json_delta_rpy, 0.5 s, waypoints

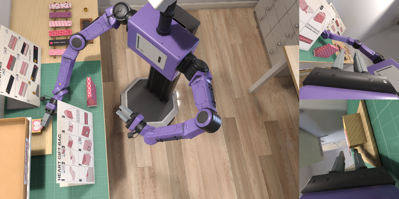R 743 -246 55, 93 33 -15, -15 -5 -99, 30. L 434 70 274, 2 -100 2, -62 0 79, 30. Base. Camera 758 391 1638, -32 -17 -93, -65 75 9

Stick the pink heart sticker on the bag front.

{"right": {"position": {"x": 0.3, "y": 0.4, "z": 5.1}, "grip": 0.00}}
